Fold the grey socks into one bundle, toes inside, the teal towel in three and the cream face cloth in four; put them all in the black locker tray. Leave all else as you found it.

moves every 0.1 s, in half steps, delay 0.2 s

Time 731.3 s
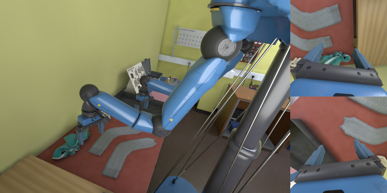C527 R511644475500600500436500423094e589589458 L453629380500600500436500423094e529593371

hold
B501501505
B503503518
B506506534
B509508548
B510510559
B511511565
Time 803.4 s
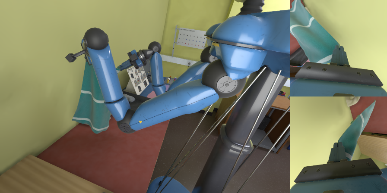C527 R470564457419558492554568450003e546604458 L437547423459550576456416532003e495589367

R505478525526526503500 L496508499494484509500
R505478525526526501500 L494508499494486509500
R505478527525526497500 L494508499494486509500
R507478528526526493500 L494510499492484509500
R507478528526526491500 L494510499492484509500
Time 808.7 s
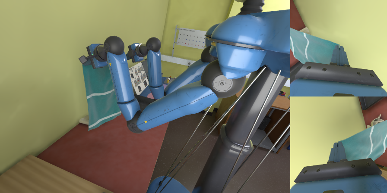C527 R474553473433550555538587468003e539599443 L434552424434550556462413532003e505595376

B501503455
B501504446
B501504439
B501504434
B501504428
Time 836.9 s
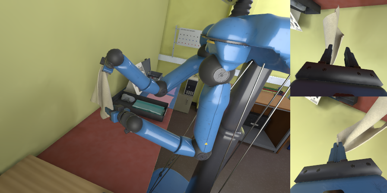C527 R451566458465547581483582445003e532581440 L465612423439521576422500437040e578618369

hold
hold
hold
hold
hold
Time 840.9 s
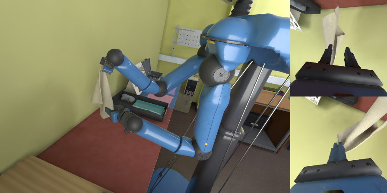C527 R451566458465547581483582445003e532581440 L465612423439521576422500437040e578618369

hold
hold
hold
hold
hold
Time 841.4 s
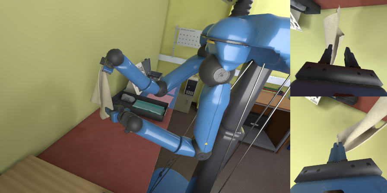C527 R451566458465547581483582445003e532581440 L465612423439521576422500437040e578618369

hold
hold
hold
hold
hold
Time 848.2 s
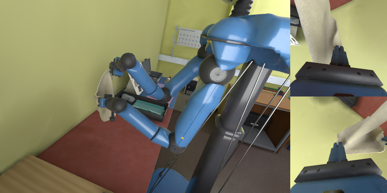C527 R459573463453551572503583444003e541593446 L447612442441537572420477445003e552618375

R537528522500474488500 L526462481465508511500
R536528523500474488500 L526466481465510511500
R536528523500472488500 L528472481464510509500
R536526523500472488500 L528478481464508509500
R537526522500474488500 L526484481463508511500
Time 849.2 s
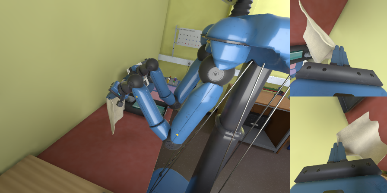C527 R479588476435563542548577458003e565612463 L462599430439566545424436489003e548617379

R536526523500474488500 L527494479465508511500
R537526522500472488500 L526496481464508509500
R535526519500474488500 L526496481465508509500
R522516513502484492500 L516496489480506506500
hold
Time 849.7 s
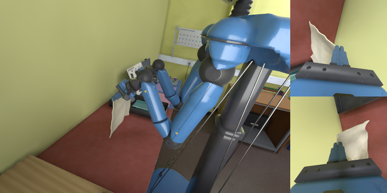C527 R489596482434571525565571474003e577616471 L469598425435572526430431518003e549617381

L498502498498500500500
hold
hold
hold
L502498502
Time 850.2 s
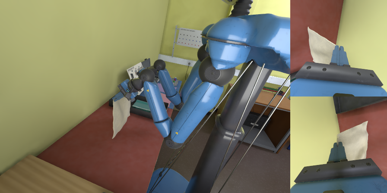C527 R491597483434572523568569477003e580617472 L470598423434572522432431524003e550617381

hold
hold
hold
hold
hold
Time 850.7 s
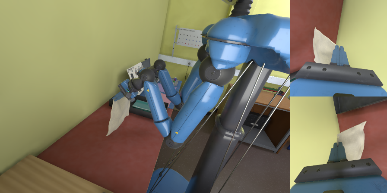C527 R491597483434572523568570477003e580617472 L471598424434572522432431524003e550617381

hold
hold
hold
hold
hold
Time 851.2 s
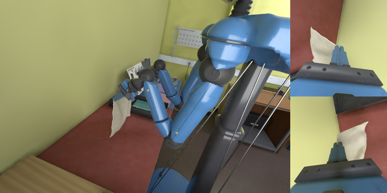C527 R491597483434572523568570477003e580617472 L471598424434572522432431524003e550617381

hold
hold
hold
hold
hold
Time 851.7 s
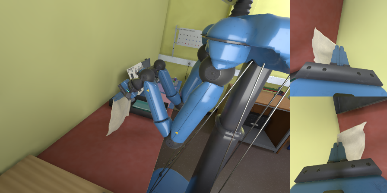C527 R491597483434572523568570477003e580617472 L470598424434572522432431524003e550617381

hold
hold
hold
hold
hold
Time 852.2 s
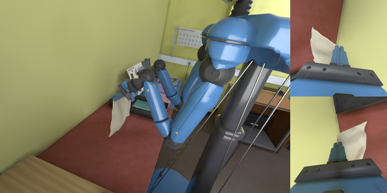C527 R491597483434572523568570477003e580617472 L470598424434572522432431524003e550617381

hold
hold
hold
hold
hold
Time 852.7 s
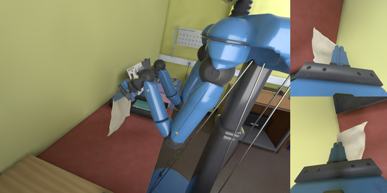C527 R491597483434572523568570477003e580617472 L470598424434572522432431524003e550617381

hold
hold
hold
hold
hold
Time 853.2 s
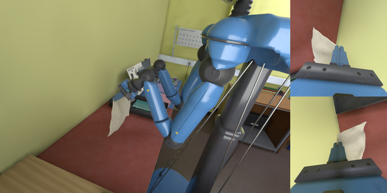C527 R491597483434572523568570477003e580617472 L470598424434572522432431524003e550617381

hold
hold
hold
hold
hold
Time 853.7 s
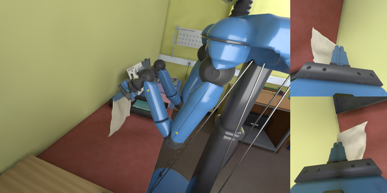C527 R491597483434572523568570477003e580617472 L470598424434572522432431524003e550617381

hold
hold
hold
hold
hold
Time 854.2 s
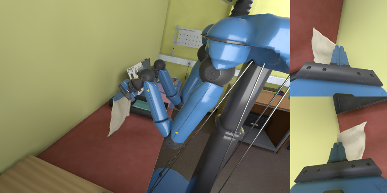C527 R491597483434572523568570477003e580617472 L470598424434572522432431524003e550617381

R526526491 L524532491
R540550485 L540562485
R504546499498500498500 L507558497500500500500
R454536517 L454542515498500498500
R415532530499500496500 L415534530499500496500
R397530535 L397530537499500496500
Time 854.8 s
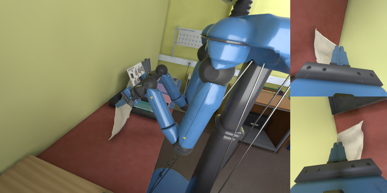C527 R494605482435572523568569476003e589619472 L474607422434572522432431523003e560619374

R397530535498500498500 L397530537
R408532533 L406532532500500498500
R416538530500498498500 L417538528500500498500
R421546527 L421546527
R419554529500500498500 L419556527498502500500
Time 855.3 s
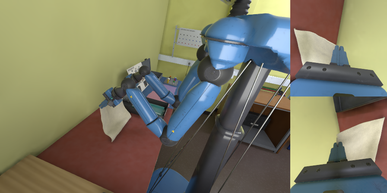C527 R471613490437575522570566475003e572615474 L451616431437575521429433524003e544616383

R417562528 L417562528498502498500
R417564528498500498500 L417564528498500498500
R426558526 L426558526
R456534516 L456532516500500500500
R489508504500500500500 L489508504
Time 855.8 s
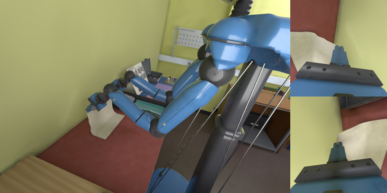C527 R446630498439576521572564475003e558610477 L426633439439576521428435525003e530610390

L504496499
hold
hold
hold
R496504501 L496502501
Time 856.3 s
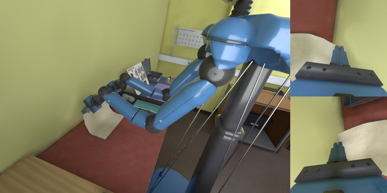C527 R441634500439577521572564475003e554607478 L421637441439576521428435525003e526607391

L496502501
R500500500
hold
hold
hold
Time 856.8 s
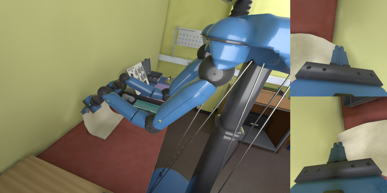C527 R440635500439577521573564475003e554607478 L420638441439576521428436525003e525607392

hold
hold
hold
hold
R530526492500498500500 L530522492
R558554483 L559546481500498500500
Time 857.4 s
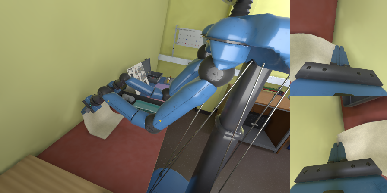C527 R440635500439577521573564475003e554607478 L420637441439576521428435525003e525607392

R569564479500498500500 L570556477500496500500
R567564481500498500500 L567556479
R565566480500498500500 L565562478
R563568482 L563566480
R554564482 L554562482
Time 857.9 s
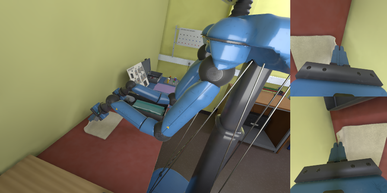C527 R452646497439577520573564476003e568614476 L432647437439576520427436524003e538614386

R548558483 L546556485
R539548487 L537546487
R530540492 L531540490
R524536493 L526536493
R520530494 L522532494
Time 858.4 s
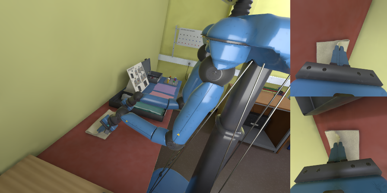C527 R468664492439577520573564477003e584618474 L448665432439576520427435523003e552618379

R513518496 L511518496
hold
hold
hold
R500500500
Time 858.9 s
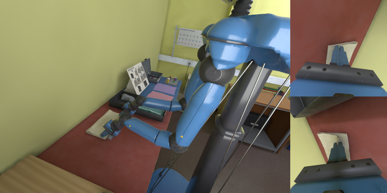C527 R473671491439577520573564477003e588618474 L452671431439577520427436524003e555618377

hold
R502498498 L502498498
hold
L502498500
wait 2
R504498499500500500510 L504496499500498500510
R509494498500500500519 L507494497500498500520
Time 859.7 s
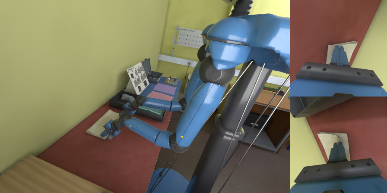C527 R473671490439577520573564477003e588618474 L452671431439577520427436524003e556618376

R511492498 L509492496
R509492498500500500530 L511492496500500500531
R509488496 L513490494
R512478492500500500515 L517480487500500500525
R517460485 L526462473
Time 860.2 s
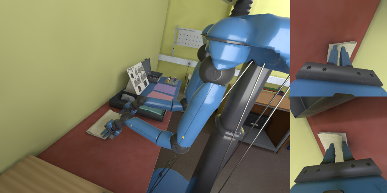C527 R475669490439577520573564476033e590619474 L454669430438576519427436523020e557619375

R522446480500502500508 L534448460500500498505
R516450479496508497500 L533448458500498498500
R504464480493516496500 L525458464503496496500
R489482484489526494500 L514474472503494495500
R478494486485532493503 L506484481504492493500
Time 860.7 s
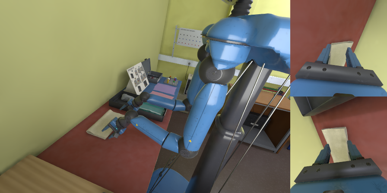C527 R479660486439577520573564475056e594619473 L461660423439577519427436523050e566619370

R476500487483534493500 L503488484504490493500
R478502487484534491500 L503488484504490493500
R480500486484534491500 L507488483504490493500
R480500486485534493503 L507486483504490493500
R480500488485532493500 L505488483504490493500
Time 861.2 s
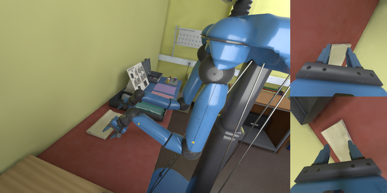C527 R474657482452584525565553446059e582618472 L464654416443580518421440514050e568619369

R478500487484532491500 L504488482504490493500
R478500486484534491500 L505488483504492493500
R478500486485534493503 L505488483504492493500
R478500486485534493500 L505488483505490493500
R478500486483534493500 L505486483505490493500
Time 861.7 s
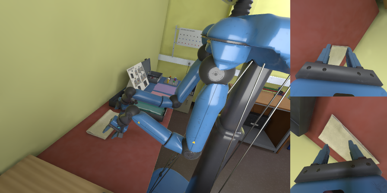C527 R469657478467591525546539420062e567613470 L466650411447583516416446505050e568619369

R478500487483534493500 L505488483504490493500
R478500487485532491503 L505488485504490493500
R478500487485532491500 L505488485504490493500
R480500486483534493500 L505488483504490493500
R480500486483534493500 L506488481504492493500
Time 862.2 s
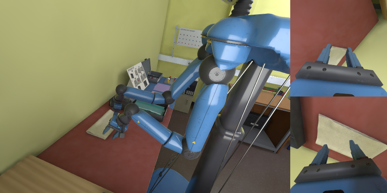C527 R462657474482596520520524405068e553607469 L467647407451586515413452494050e567619370

R478498487485534493503 L505488483504492493500
R478498487485534493500 L505488483504490493500
R478500486483534493500 L505486483504490493500
R478500486483534493500 L505486483504490493500
R480500488485530493500 L505490485504492493500
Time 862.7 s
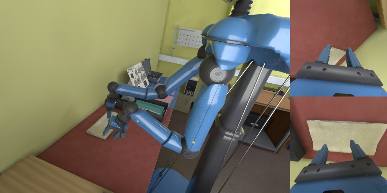C527 R457657470494599510488509401071e540598470 L469644402456589514410458485050e566619370

R489500494491518496500 L504494491503496495500
hold
hold
hold
R500498500
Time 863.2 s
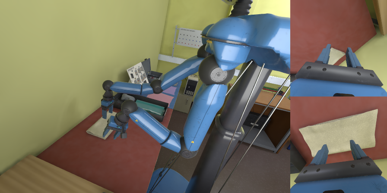C527 R453658468500600500468500405071e532591471 L470641399460591514409464478050e564619371

hold
R498498500
hold
hold
hold
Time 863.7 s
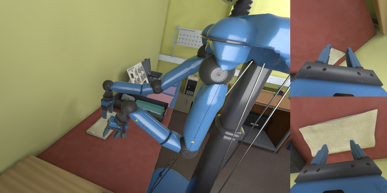C527 R452657468500600500468500405071e532591471 L470641399460591514409464479050e564619371

R500516498
R502534498500500502500
R502542500
R502544500502500502500
R500540500501500504500
R502540500
